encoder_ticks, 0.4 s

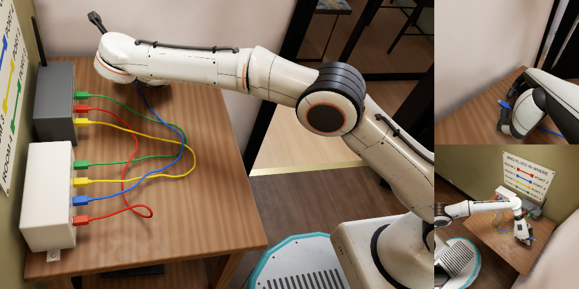R joints 34 57 51 -73 85 120, 620 -599 20, 27 -46 -85, -88 -47 -3, 17, tips 24 39 155, 24 94 157, 9 62 105, -14 57 94, -30 56 84. Torso joints 374. Base. Camera 673 212 717, -25 -60 -76, -96 21 16
2434,2697,2625,1215,3020,3419,17,24,39,155,24,94,157,9,62,105,-14,57,94,-30,56,84,374,0,0,2048

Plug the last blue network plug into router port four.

2432,2714,2609,1208,3033,3434,16,24,40,155,24,94,157,9,62,105,-14,57,93,-30,56,84,374,0,0,2048
